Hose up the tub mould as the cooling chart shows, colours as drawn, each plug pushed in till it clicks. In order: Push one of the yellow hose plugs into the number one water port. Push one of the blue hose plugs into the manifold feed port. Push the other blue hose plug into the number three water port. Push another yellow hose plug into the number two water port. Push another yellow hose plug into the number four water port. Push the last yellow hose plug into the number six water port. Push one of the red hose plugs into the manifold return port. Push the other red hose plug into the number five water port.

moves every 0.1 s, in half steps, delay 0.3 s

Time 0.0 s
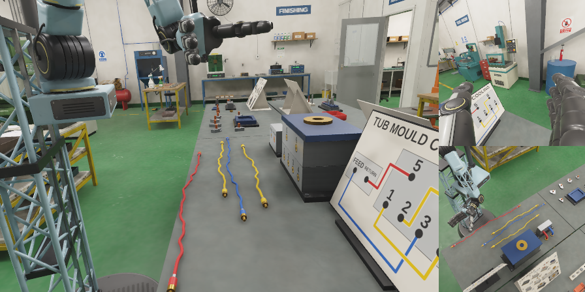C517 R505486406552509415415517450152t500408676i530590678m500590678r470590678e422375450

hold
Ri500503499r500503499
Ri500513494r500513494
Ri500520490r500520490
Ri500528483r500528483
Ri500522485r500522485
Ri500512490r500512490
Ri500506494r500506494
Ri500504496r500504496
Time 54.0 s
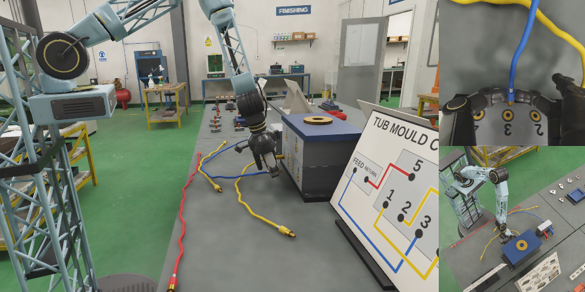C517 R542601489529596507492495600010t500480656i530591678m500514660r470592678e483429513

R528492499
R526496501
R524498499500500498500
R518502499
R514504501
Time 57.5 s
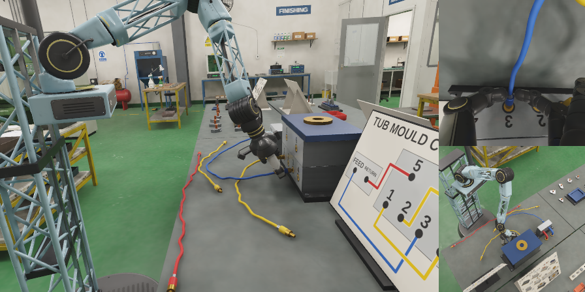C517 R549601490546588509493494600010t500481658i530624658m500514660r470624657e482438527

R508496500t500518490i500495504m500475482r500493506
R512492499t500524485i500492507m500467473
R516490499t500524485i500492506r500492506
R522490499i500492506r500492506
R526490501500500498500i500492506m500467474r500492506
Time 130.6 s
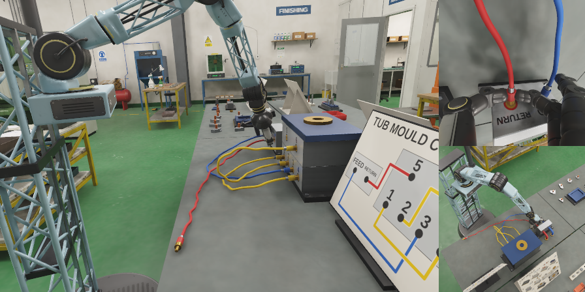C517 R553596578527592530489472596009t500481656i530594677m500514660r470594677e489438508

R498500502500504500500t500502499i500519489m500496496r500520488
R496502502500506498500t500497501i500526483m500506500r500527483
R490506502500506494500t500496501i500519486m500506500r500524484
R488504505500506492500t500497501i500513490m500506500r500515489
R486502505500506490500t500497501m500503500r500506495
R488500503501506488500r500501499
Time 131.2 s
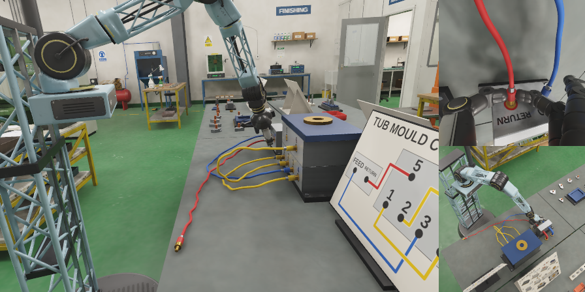C517 R553596578529591529491472596014t500479657i530616664m500517659r470615664e486436515

R488502503501506486500m500499500
R486502505499508486500t500500501r500501498e431506615
R488502503499508486500t500503500r500502498e437510599
R494500500499504488500t500502500m500496501e457508564
Rt500501499m500496500
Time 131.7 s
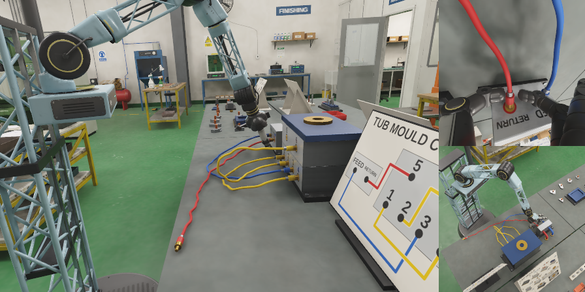C517 R549597579539587529493471596021t500476658i530625657m500521660r470622659e472434541

R504500498m500495500
Rm500495500
R502500502m500495500
R502498500m500495500
R506494500m500495500
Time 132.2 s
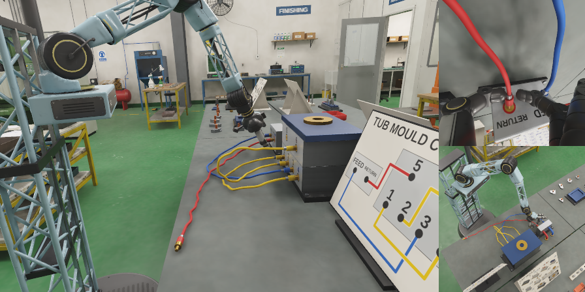C517 R549597579545585528494472596016t500477658i530625657m500516660r470622660e467435548

R512492497m500495500
R514492497t500503499m500497498
R518494497t500512495i500497503m500485490r500500499
R518496499t500520489i500493506m500474479r500497503
R516498499t500524486i500491508m500468474r500493505
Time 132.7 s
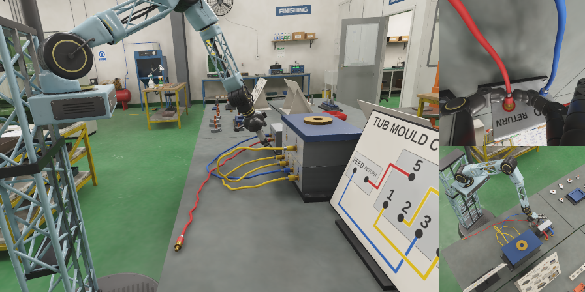C517 R550596579545585528494472596011t500476658i530625657m500510661r470622660e468434547

R516496499i500492507r500493505
Rt500525485i500492506m500466473r500493505
Ri500492506r500492505
Rr500492505
Ri500498501r500492505
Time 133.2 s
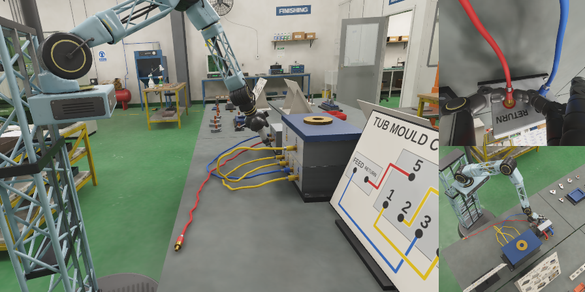C517 R552596579545585527494472596010t500478658i530616664m500511660r470613666e469434545

Rr500492505
R512500499t500519489m500473481r500495503
R502504500t500507497m500489495r500501499
R492508502t500499500i500500501m500499500r500505497
R488510503i500501500m500501500
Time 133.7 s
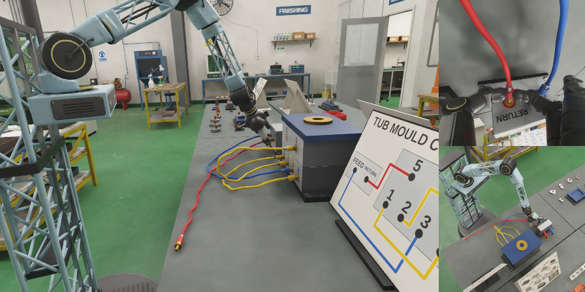C517 R552596579545585527494472596010t500478659i530608670m500511660r470602673e469434545

R488510501t500499500
Rt500498500m500501500
R498502502t500496500m500503500
Rt500493499i500505496m500509499r500506496
R500500498i500509493m500511499r500512491
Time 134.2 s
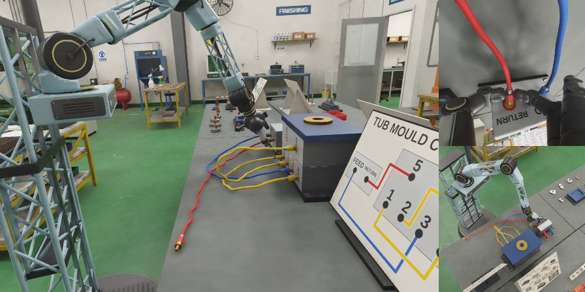C517 R550597579545585528494472596012t500477659i530609670m500512661r470606671e468435547

Rt500498500i500510493m500507500r500514490
Rt500502500i500511491r500512491
Rt500504500i500508493r500508494
Rt500504500
Rt500504500r500502498
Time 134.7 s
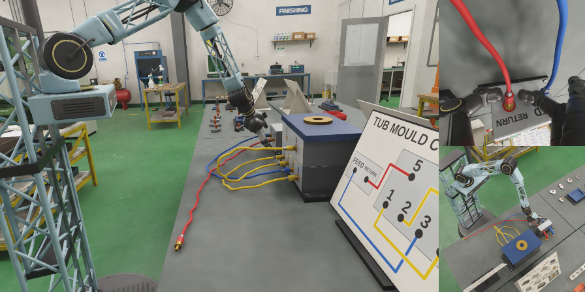C517 R550597579545585528494472596028t500471658i530618663m500522660r470618662e468435547

hold
Ri500505496r500502498
Rr500503497
Ri500505496
R498500500t500502500i500502498m500498500r500502498
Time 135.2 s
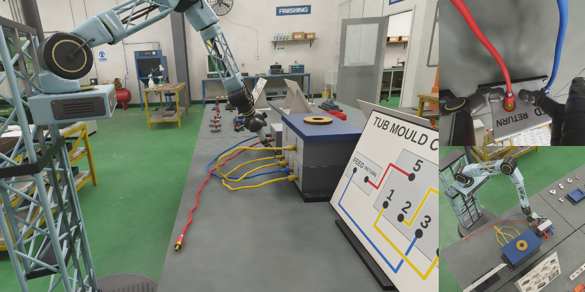C517 R550597579545585528494472596023t500476658i530620661m500522660r470622659e468435547

R494504500t500501499i500499500m500496498
R490506500t500504498i500497503m500492496r500499501
R492508500t500507496i500494505m500488494r500495504
R494506500t500500501i500503497m500502501r500502498
Rr500505496
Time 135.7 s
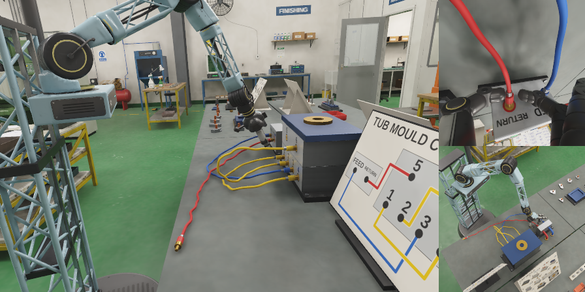C517 R549597579545585528494472596019t500477658i530621660m500520659r470621660e467435548

Ri500509492m500507504
hold
Rt500503500i500506495m500498501
Rt500507499i500503497m500495500
Rt500506500
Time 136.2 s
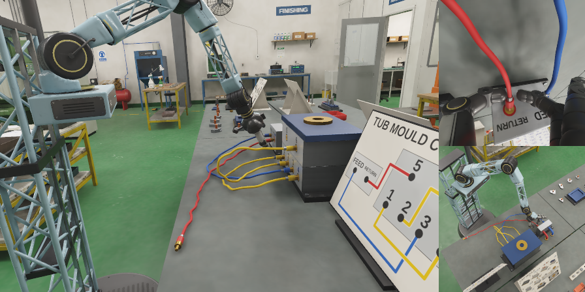C517 R548598579545585528494472596019t500478658i530622660m500520660r470623658e467436549

Rt500500499m500495500
Rt500498500m500495500
Rm500495500
Rm500495500
Rt500503498m500497498
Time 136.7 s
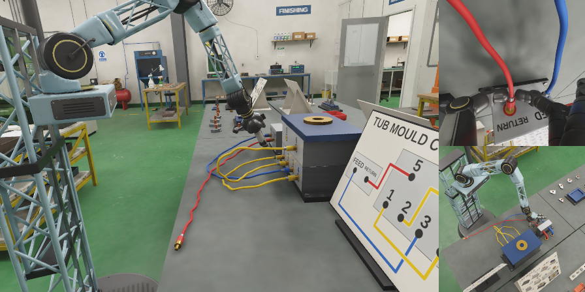C517 R548598579545585528494472596010t500481658i530624657m500514660r470623659e467436549

Rt500510495i500494505m500488492r500499501
Rt500517491i500493506m500478485r500495504
Rt500518490i500493506m500475482r500491507
Rt500517490i500492506r500491507
Ri500492506m500475483r500492506
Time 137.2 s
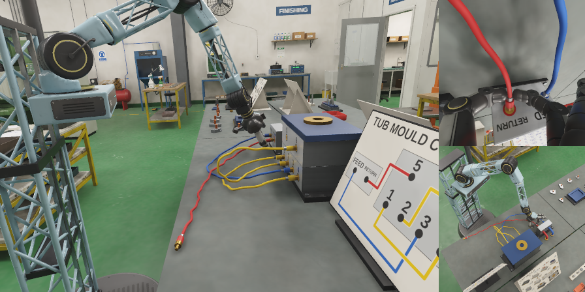C517 R548598579545585528494472596006t500481657i530622659m500510659r470622659e467436549

Rt500516491i500492506r500492505
R500498500t500513494i500492505m500480488r500492505
R502494500t500510495i500492505m500484491r500492505
R502492502i500492505r500492505
R504492502t500511495i500492505m500482490
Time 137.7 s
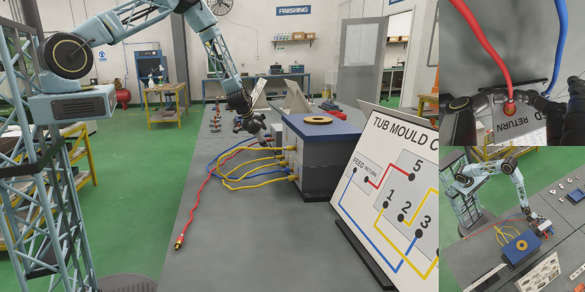C517 R548598579545585528494472596004t500483657i530611668m500510659r470609669e467436549

R504494502t500514493i500493503m500479487r500497501
Rt500516491i500497502m500475484
R504496500t500518489i500498501m500472480
Rt500520488i500497501m500470478r500497501
Rt500522486i500499500m500467475r500495502
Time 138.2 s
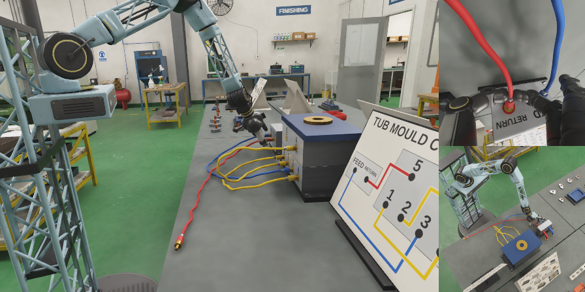C517 R548597579545585528494472596004t500483657i530598675m500510659r470600674e466435549

Ri500499500
Ri500498500
R506498502
R508500502
R512500501
R516498501
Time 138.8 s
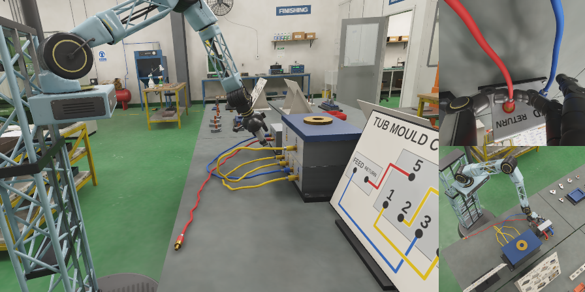C517 R548597579545585528494472596003t500484657i530595676m500510659r470595676e467435548

R520496499
R522496499
R524496501
R524496501
R520496501
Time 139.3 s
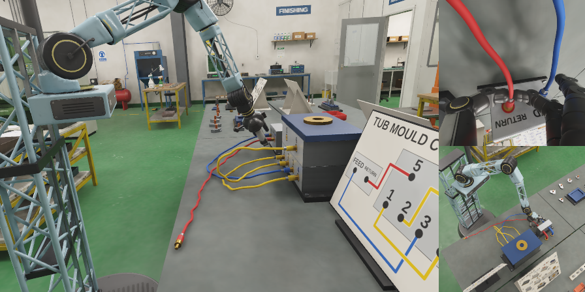C517 R550597580545585528494472596003t500484656i530594676m500510659r470595676e467435548

R520494501500500500500
hold
hold
R508494498
R500494496t500517491i500506498m500474482r500505498
